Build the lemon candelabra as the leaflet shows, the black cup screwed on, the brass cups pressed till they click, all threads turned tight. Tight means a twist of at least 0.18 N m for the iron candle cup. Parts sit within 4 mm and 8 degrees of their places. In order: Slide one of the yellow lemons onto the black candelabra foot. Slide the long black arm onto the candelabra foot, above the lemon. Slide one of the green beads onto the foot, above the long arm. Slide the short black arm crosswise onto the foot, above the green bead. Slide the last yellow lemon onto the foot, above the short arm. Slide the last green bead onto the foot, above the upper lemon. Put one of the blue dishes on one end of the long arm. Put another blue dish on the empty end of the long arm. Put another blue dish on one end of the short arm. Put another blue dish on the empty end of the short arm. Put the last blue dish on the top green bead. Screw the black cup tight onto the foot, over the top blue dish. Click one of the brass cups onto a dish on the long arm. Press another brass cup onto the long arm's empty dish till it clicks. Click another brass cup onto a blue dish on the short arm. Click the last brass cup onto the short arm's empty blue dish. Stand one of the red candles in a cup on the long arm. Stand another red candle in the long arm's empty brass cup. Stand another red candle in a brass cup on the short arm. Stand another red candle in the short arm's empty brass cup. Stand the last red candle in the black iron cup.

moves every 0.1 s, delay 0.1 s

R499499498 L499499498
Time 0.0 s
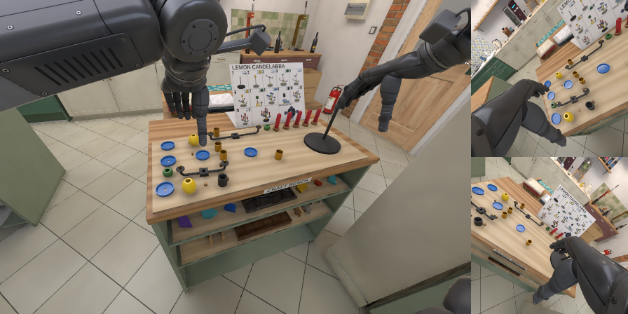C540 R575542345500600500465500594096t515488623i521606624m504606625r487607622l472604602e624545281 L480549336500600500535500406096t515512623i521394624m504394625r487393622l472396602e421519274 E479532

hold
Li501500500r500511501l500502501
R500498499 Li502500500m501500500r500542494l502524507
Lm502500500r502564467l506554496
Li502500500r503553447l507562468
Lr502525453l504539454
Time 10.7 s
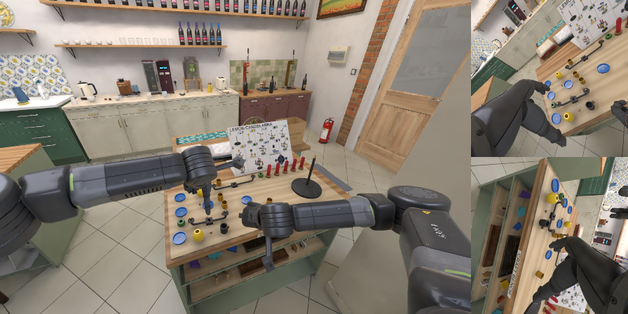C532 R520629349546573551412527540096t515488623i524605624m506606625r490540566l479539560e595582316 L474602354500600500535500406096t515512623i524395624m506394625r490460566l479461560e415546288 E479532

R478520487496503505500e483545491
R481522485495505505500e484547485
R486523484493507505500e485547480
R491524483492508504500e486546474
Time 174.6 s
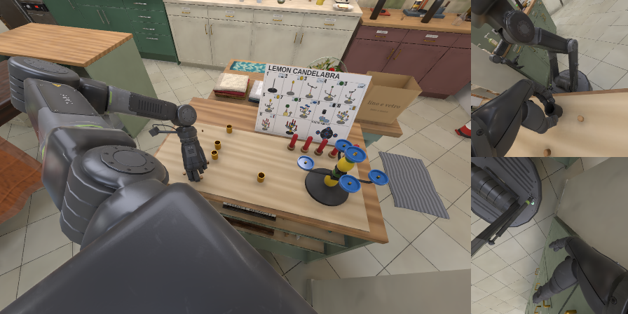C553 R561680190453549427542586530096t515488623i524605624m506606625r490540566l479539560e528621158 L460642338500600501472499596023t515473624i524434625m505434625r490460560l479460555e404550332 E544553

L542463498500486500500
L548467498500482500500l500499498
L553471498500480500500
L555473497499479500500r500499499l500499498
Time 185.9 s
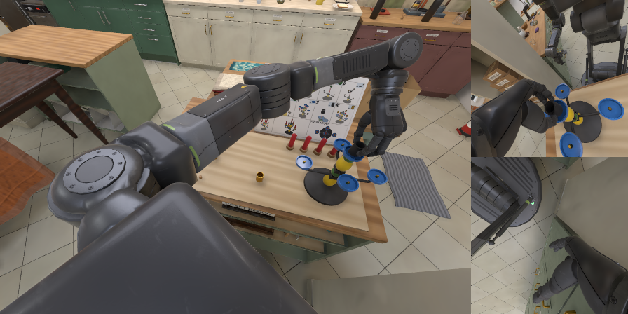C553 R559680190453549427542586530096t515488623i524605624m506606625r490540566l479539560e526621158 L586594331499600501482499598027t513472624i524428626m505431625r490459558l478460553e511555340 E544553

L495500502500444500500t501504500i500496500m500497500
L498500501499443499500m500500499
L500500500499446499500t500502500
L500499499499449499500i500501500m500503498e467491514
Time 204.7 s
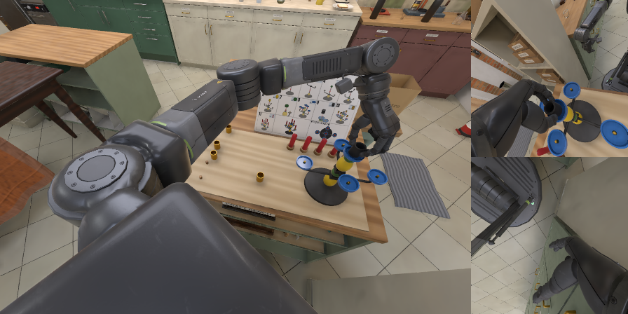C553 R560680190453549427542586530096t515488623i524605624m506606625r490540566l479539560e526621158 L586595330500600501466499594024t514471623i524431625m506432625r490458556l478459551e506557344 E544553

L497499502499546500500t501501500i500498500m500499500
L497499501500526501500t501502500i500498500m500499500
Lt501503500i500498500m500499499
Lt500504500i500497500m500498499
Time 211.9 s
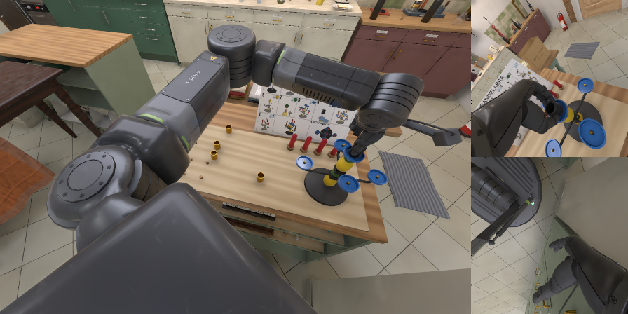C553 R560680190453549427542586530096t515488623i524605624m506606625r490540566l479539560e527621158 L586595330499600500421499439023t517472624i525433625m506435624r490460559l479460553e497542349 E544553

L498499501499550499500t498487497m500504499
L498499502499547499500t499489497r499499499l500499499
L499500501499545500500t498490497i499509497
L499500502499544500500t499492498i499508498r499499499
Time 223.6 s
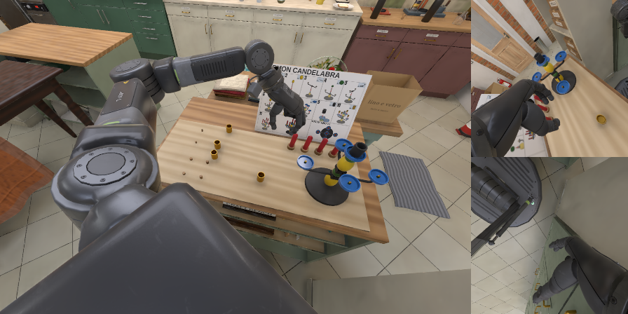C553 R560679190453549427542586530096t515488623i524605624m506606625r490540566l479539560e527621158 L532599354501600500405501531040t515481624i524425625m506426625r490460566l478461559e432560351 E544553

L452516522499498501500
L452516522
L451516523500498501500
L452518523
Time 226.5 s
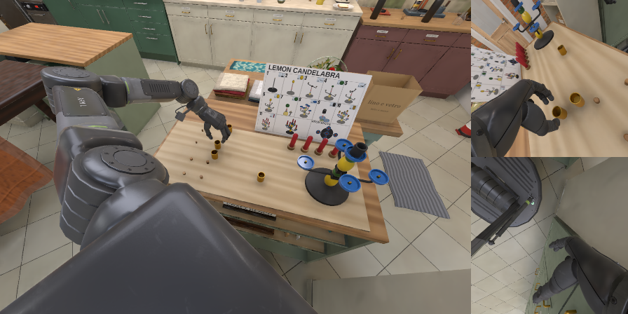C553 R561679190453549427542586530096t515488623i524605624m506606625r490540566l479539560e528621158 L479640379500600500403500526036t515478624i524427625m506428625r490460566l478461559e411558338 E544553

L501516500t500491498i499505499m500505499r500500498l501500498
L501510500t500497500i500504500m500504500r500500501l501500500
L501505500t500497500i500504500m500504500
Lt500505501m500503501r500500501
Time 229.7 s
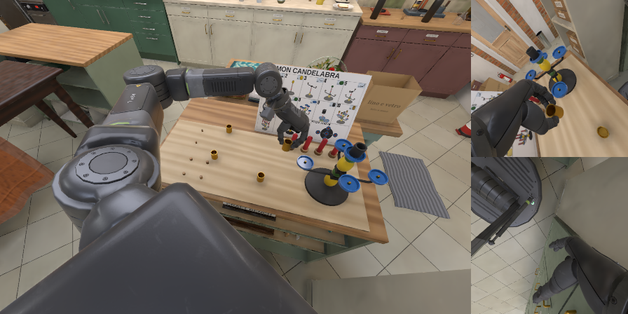C553 R560680190453549427542586530096t515488623i524605624m506606625r490540566l479539560e527621158 L548608344500600500403500525020t516475624i524440625m507441625r490457556l478458551e451564355 E544553

L529501486
L519502491
L510502496
L505502499
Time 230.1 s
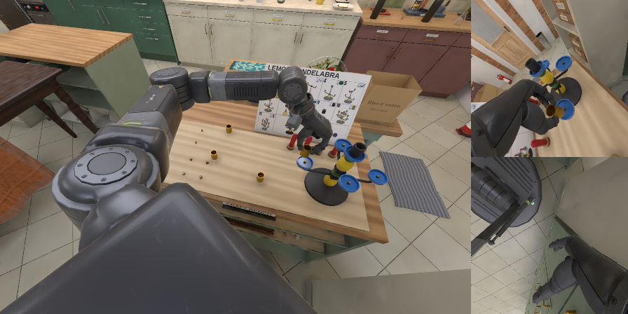C553 R560680190453549427542586530096t515488623i524605624m506606625r490540566l479539560e527621158 L558608340500600500403500525020t516475624i524440625m507441625r490457556l478458551e459566355 E544553

hold
hold
hold
hold
hold
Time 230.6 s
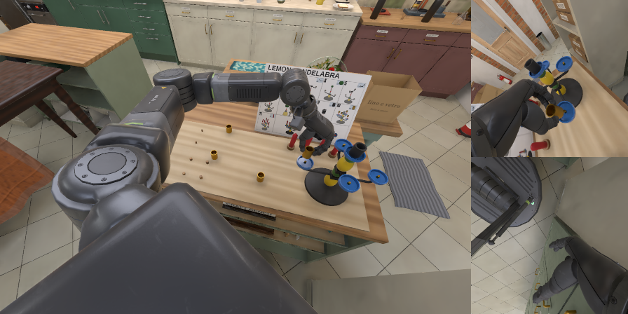C553 R560680190453549427542586530096t515488623i524605624m506606625r490540566l479539560e527621158 L559609339500600500403500525020t516475624i524440625m507441625r490457556l478458551e460566355 E544553

L500499500
L499500500
hold
hold
L501499500
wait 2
L502501497502500500500
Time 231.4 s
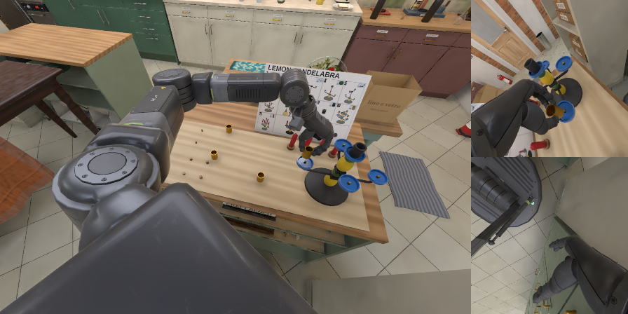C553 R560680190453549427542586530096t515488623i524605624m506606625r490540566l479539560e527621158 L559609339500600500403500525020t516475624i524440625m507441625r490457556l478458551e460566355 E544553

L503503494503500501500
L503505493503500501500
L503506494503500501500
L502507496502500501500
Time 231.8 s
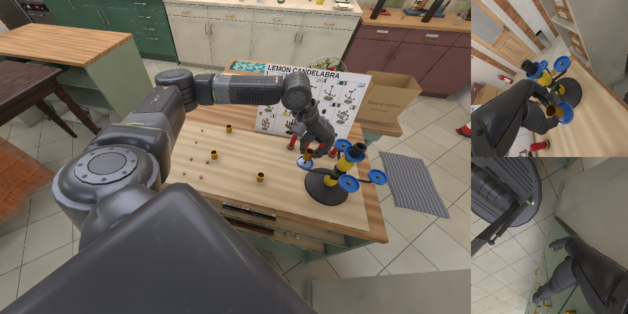C553 R560680190453549427542586530096t515488623i524605624m506606625r490540566l479539560e527621158 L560611338499600503403498525020t516475624i524440625m507441625r490457556l478458551e461566355 E544553

L501508498
L500510500
L500510501e500501500
L501507500
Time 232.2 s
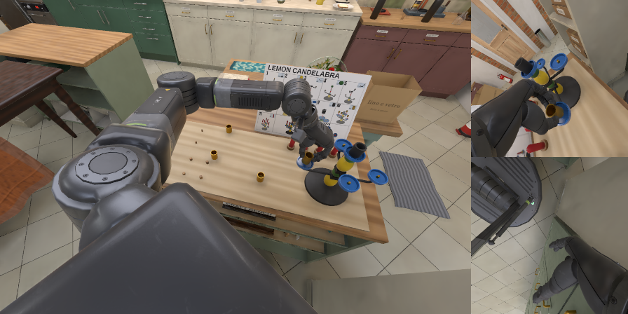C553 R560680190453549427542586530096t515488623i524605624m506606625r490540566l479539560e527621158 L560615337498600505403497525020t516475624i524440625m507441625r490457556l478458551e462568355 E544553

L501502500
hold
hold
L500505501t502473491i497511496m499512494
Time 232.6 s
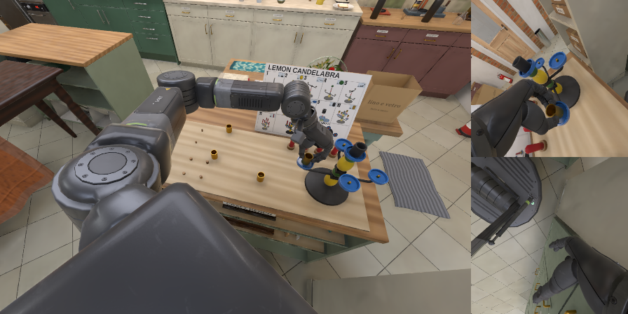C553 R560679190453549427542586530096t515488623i524605624m506606625r490540566l479539560e527621158 L560615337499600505403497525020t516475624i524440625m507441625r490457556l478458551e462567355 E544553

L500509501t504466486i497515494m498515492
L500511501t504465486i497516494m498516492
L500513501
hold
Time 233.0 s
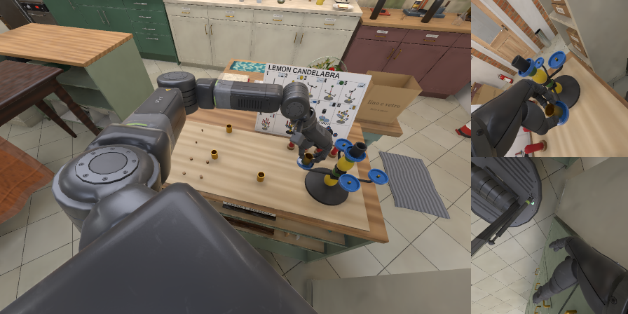C553 R560679190453549427542586530096t515488623i524605624m506606625r490540566l479539560e528621158 L560616337499600505403498525017t516474624i525440625m503444623r490457556l478458551e462568356 E544553

L501510500i496517493m502512494
Lt503466487i496516494m502513494
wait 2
L501503500t501482495i498508497m501507497
L501498500t501500500i501500500m501500500
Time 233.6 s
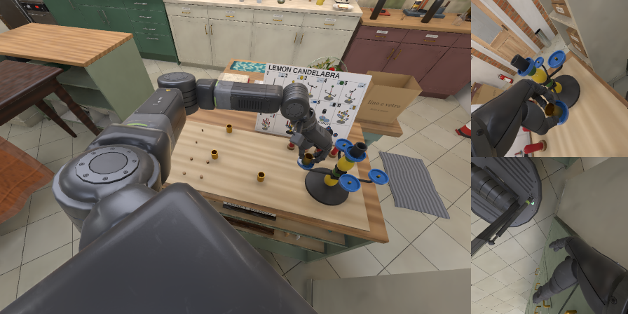C553 R561679190453549427542586530096t515488623i524605624m506606625r490540566l479539560e528621158 L561617337499600505403498525017t516474624i524440625m503445623r490457556l478458551e462568356 E544553

L501495500t500501500i500499500m500499500
L501493500t500501500i500498500m500498500
L501486499t500501500i500498500m500498500
L499479499i500497500m500497500
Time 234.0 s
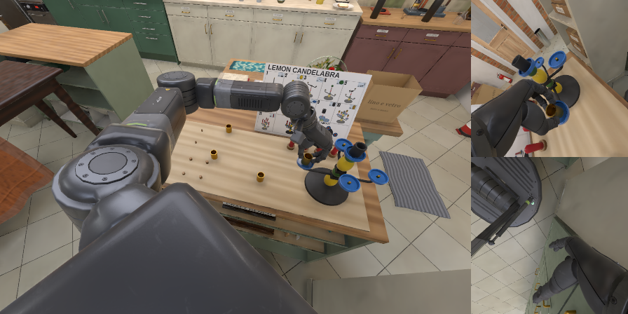C553 R560679190453549427542586530096t515488623i524605624m506606625r490540566l479539560e527621158 L560615337498600505403497525023t516478624i525437625m503443624r490457556l478458551e461567355 E544553

L489471498t500506499i500491500m500488500r500502504l501502502
L477468499499500500500t499506500i499490500m501486501r500501503l500501503
L462473500t499503500m502488501r500502507l501502506
L450482501i499496500m503493501r500500504l500500504
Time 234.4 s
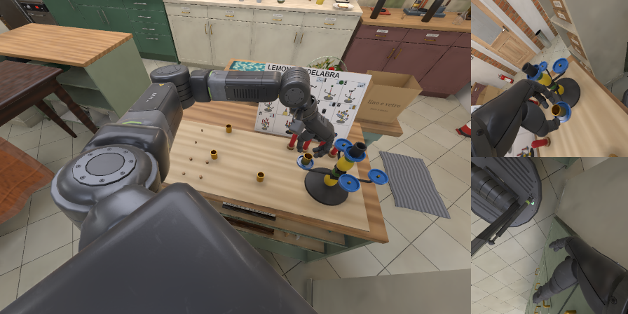C553 R560679190453549427542586530096t515488623i524605624m506606625r490540566l479539560e527621158 L556605336499600504403498525035t516482624i525430625m503433624r490458558l478460553e457564356 E544553

L445496501498500500500t500498500r500500504
L446509501r500500502l500500502
L456526501498500500500t500499500r500500502e451495484
L467540501r500500502
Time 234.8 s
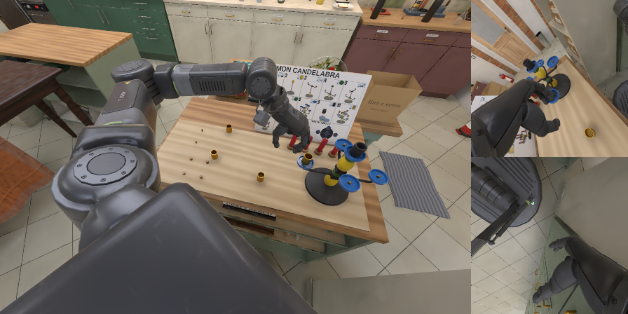C553 R560679190453549427542586530096t515488623i524605624m506606625r490540566l479539560e527621158 L533603337500600503403499524040t515481624i524426625m506426625r490459564l478460558e432560350 E544553

L479551500498500500500r500500502l501500501
L488555500r500501501
L494552500r500501501
L496544501l500501501
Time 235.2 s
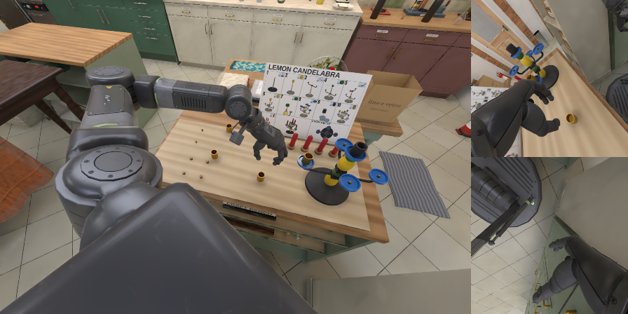C553 R560679190453549427542586530096t515488623i524605624m506606625r490540566l479539560e527621158 L525623337500600501403500524040t515481624i524426625m506426625r490459565l479460559e426563347 E544553

L498532500
L499521500
L501511501
L502506501
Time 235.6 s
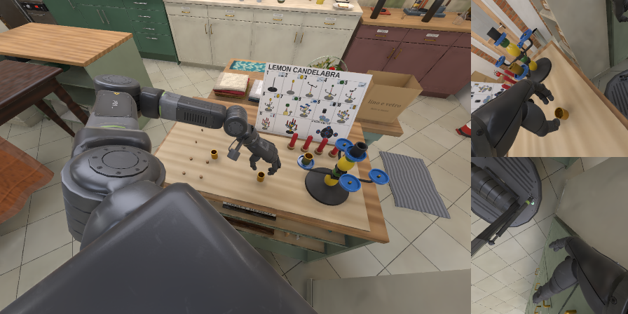C553 R560679190453549427542586530096t515488623i524605624m506606625r490540566l479539560e527621158 L523635337500600501403500525040t515481624i524426625m506426625r490460566l478461560e426566347 E544553

hold
L502500500499500500500
hold
hold
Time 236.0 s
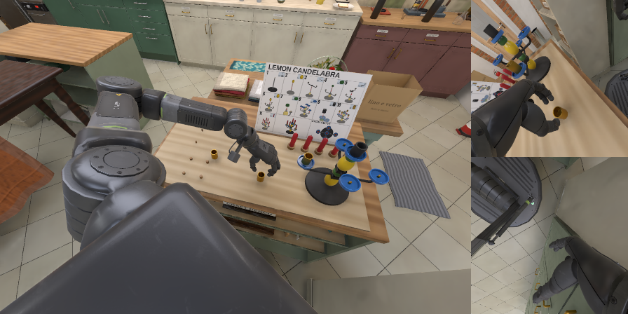C553 R560679190453549427542586530096t515488623i524605624m506606625r490540566l479539560e527621158 L524636337500600500403500525040t515481624i524426625m506426625r490460566l478461560e427567347 E544553

L501500501
L501503501t500499500
L501509501t500493499i500502500m500503499r500500499l501500499
L501515500t500498500i500501500m500502500r501500500l501500500
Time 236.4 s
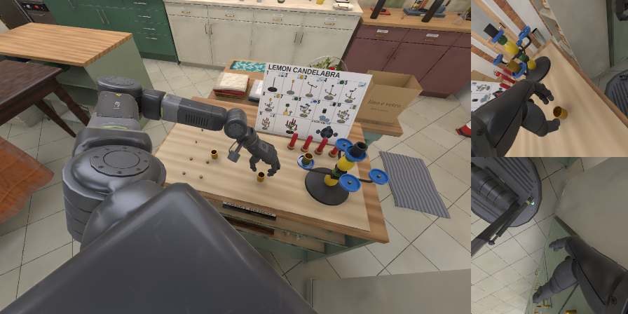C553 R560679190453549427542586530096t515488623i524605624m506606625r490540566l479539560e527621158 L524638337500600500403500525038t515480624i524426625m506426625r490460566l478461560e427567347 E544553

L501519500t500496500i500502500m500502500r500500499
L501518500t500491498i500505499m500505499r500500498l500499498
L501514500t500497500i500504500m500504500r500500501l500500501
L501507501t499498501m500504501r500500501l500500501
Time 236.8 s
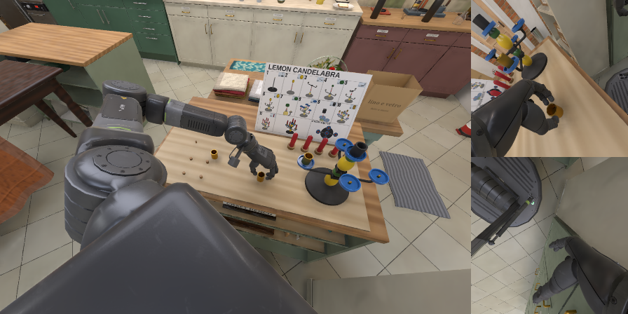C553 R560679190453549427542586530096t515488623i524605624m506606625r490540566l479539560e527621158 L523644337500600500403500525028t516473623i524430625m506430624r490460565l479461558e428569347 E544553

Lt499505501i500502501m500503501
L501501500t500504501i500503501m500504501
Li500504500m500505500
Li500505500m500501500
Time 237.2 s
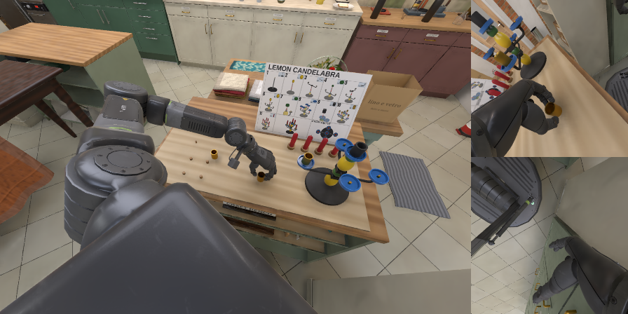C553 R560679190453549427542586530096t515488623i524605624m506606625r490540566l479539560e527621158 L523645337500600500403500525028t515476624i524433626m506434626r490460566l479461560e428570347 E544553

Li500506500
hold
Lt500494499i500502499m500503499
L501499501t501486497i499504498m500507497r500500498l500500498
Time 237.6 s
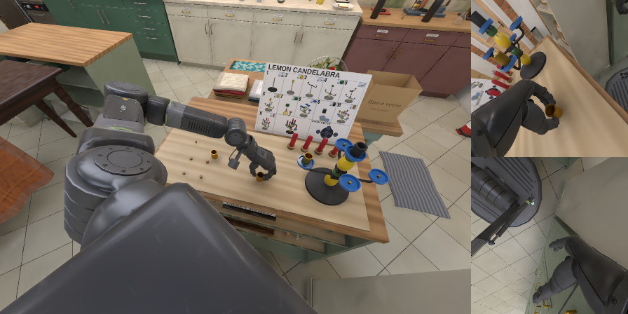C553 R560679190453549427542586530096t515488623i524605624m506606625r490540566l479539560e527621158 L523645337500600500403500525025t515477625i524438626m506435626r490460566l479461560e428570347 E544553

L501498501t501485497i499504498m500508498r500500497l501500497
L502493501t501491498m500504498
L502485500t501490498i499507498m500505498r500500497l501499497
L502472500t501487497i499508498m500506498r500500497
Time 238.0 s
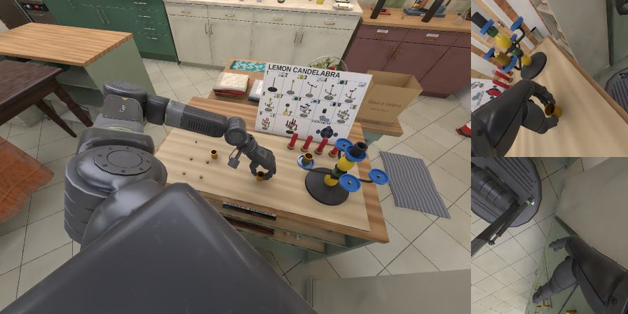C553 R560679190453549427542586530096t515488623i524605624m506606625r490540566l479539560e527621158 L524643337500600500403500525021t515474624i524437625m506438625r490460563l479461557e428569347 E544553

L502458500t501486496l500500498
L504446500t502483495i498508497m500507497r500500497l500500498
L506441499t502481494i498509496m499509496l500500498e497480502
L509439499t502480494i498511496m499510496r500499497l500499498
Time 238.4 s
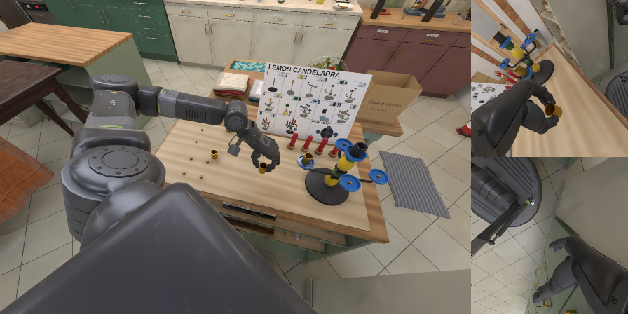C553 R560679190453549427542586530096t515488623i524605624m506606625r490540566l479539560e527621158 L524624337500600500403500525020t515473624i523438625m506438625r490460560l479460554e426563347 E544553

L512439499l500499498
L516441498r500499498l500499498
L521442497m500509496
L529446496
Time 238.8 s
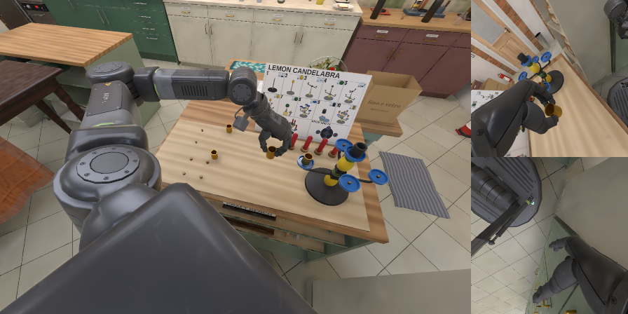C553 R560679190453549427542586530096t515488623i524605624m506606625r490540566l479539560e527621158 L530601336500600500403500525020t515473624i524438625m506439625r491459557l478459552e431558350 E544553

L538452495r499499499l500499499
L547462494e553489516
L554473493
L559481492r500498499
